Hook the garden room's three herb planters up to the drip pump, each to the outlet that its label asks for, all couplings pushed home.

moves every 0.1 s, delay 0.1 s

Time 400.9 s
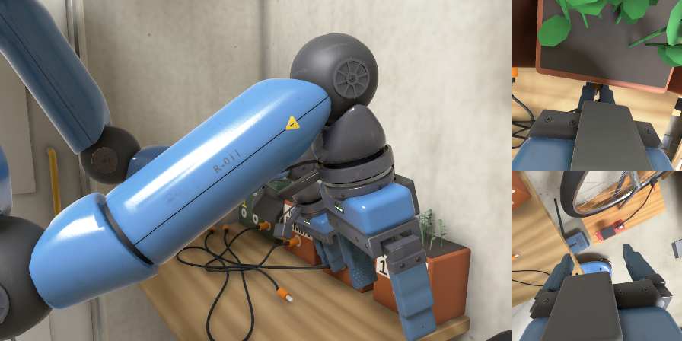C512 R533556355529596507524500403094e448538335 L538590455533592519551500414015e439532437

hold
L499498499
L497495498
L491490499500498500500
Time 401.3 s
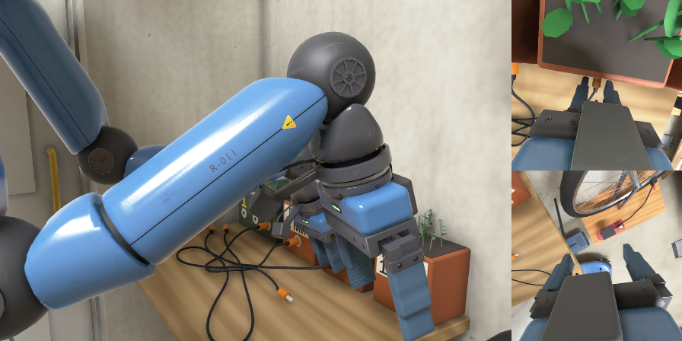C512 R533556355529595507524500403094e448538335 L537589455533592519551500414031e438532437

L483484500500496500500
L473482508500492500500
L465485522500487500500
L460491534500483500500
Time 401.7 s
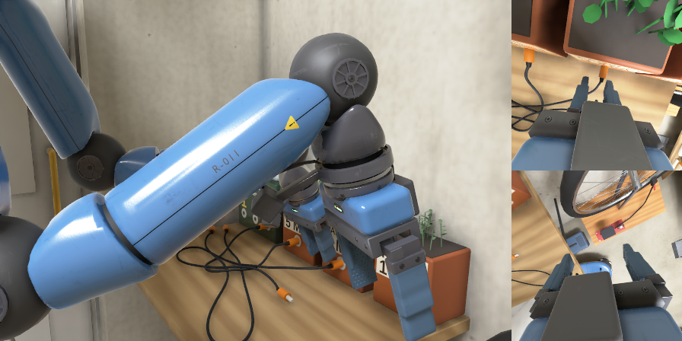C512 R533556355529596507524500403094e448538335 L530583456532592521556500417031e432535436

L459496543501481500500
L460499547501480500500
L461500548500480500500
L461500548500480500500
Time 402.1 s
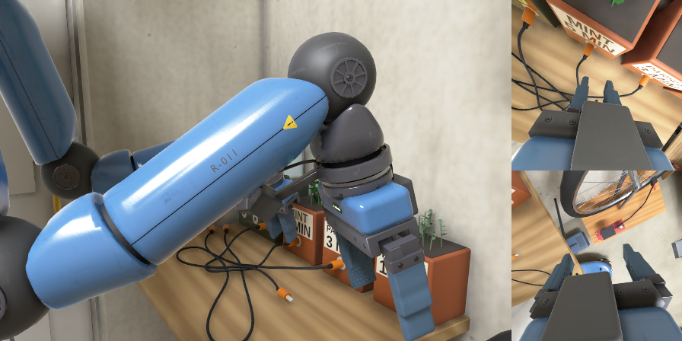C512 R533556355529595507524500403094e448538335 L512580473525592530577500436031e421539439

L461501548501479500500
L461502548501479501500
L462503549501480501500
L463504549501480500500
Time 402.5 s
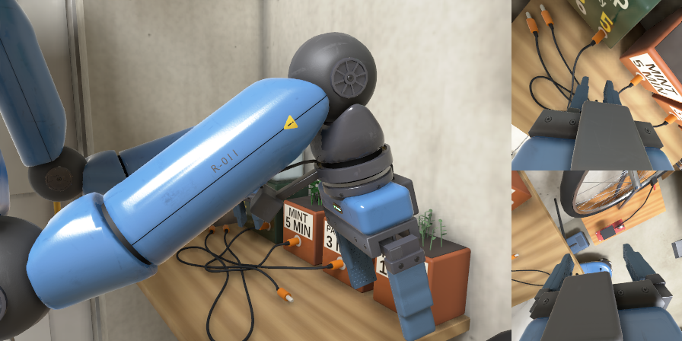C512 R533556355529595507524500403094e448538335 L497580492516592535591500459031e415540442

L463504549501480500500
L464505547501480500500
L465507545501481500500
L471508537501484500500
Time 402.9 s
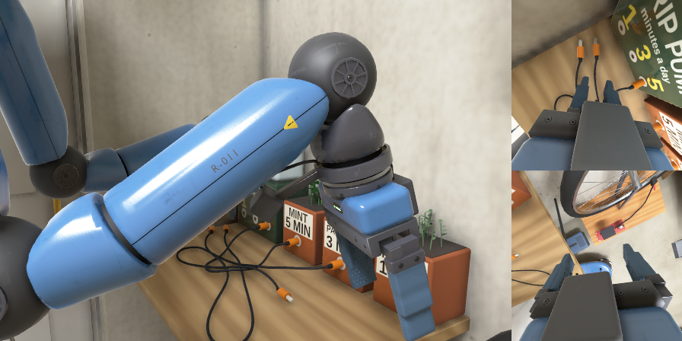C512 R533556355529595507524500403094e448538335 L481582514505592539599500489031e413540446

L481507525501489500500
L490504514500494501500
hold
hold
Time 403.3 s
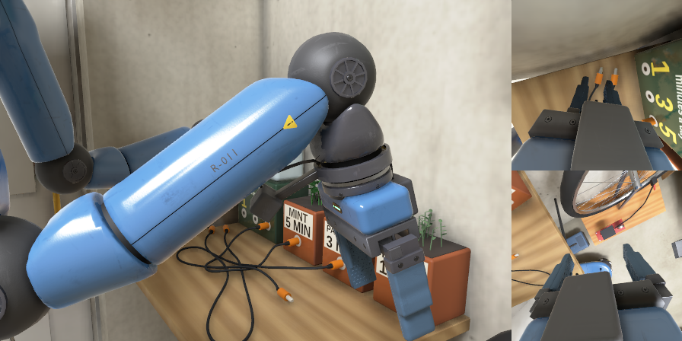C512 R533556355529595507524500403094e448539335 L470586528496592539599500510031e414539451

L500500499
hold
hold
hold
hold
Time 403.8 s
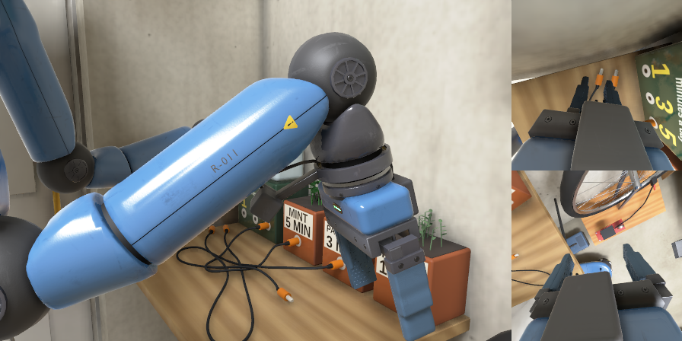C512 R533556355529595507524500403094e448538335 L469586528495592540599500511031e414539451

L502507501500502499500
L504515501500505499500
L504521501501505500500
L504523501501504500500
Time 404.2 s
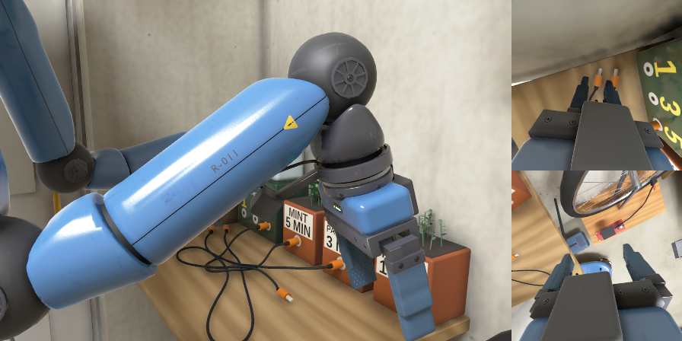C512 R533556355529595507524500403094e448539335 L471590529498592540600500506031e414539451

L503519501500503499500
L501512500
hold
hold
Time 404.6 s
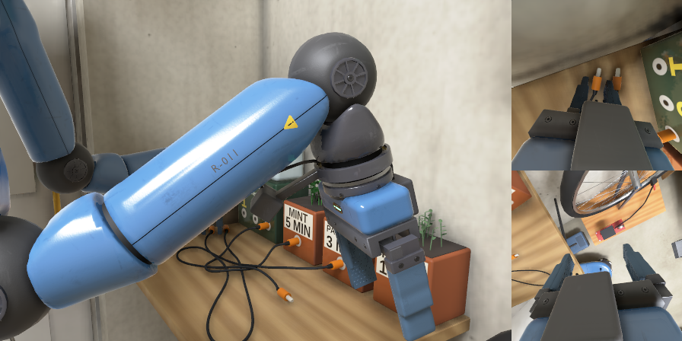C512 R533556355529595507524500403094e448538335 L471597529499592540600499503031e414539451

L500501500500500500470
hold
hold
hold
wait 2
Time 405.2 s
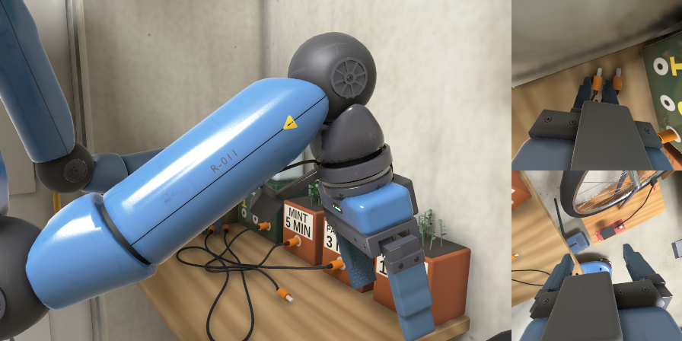C512 R533556355529595507524500403094e448538335 L471597529499592540600500503017e414539451

hold
hold
hold
hold
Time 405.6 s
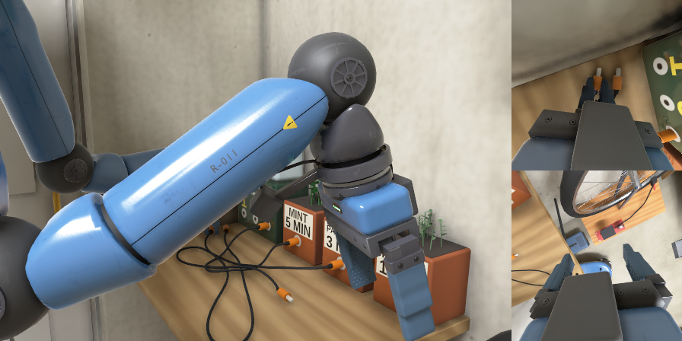C512 R533556355529595507524500403094e448538335 L471597529499592540600500503015e414539451

L500496499
L500490496500501500500
L504482487500504499500
L508478475500507498500
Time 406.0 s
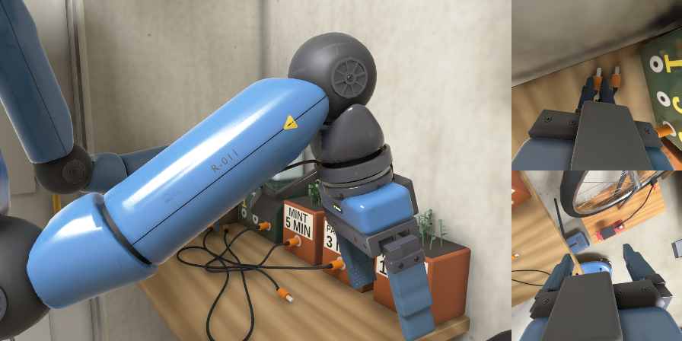C512 R533556355529596507524500403094e448539335 L472594528500592540600499501015e413539450

L513480463500509498500
L520485454500511498500
L525490451499513497500
L528494451499513497500
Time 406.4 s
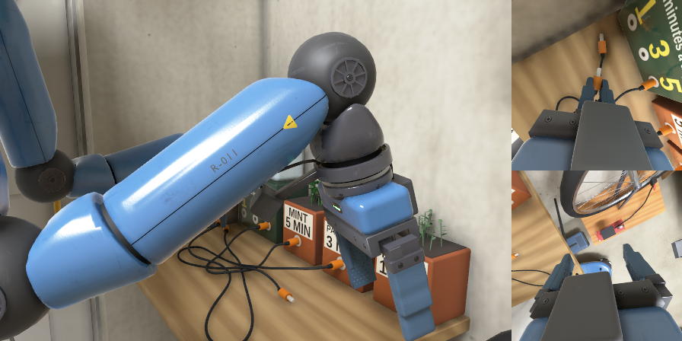C512 R533556355529595507524500403094e448538335 L478587513508591540599496489015e408541443

L529496451499513497500
L530497451499513497500
L530498451498512497500
L531498451498512497500
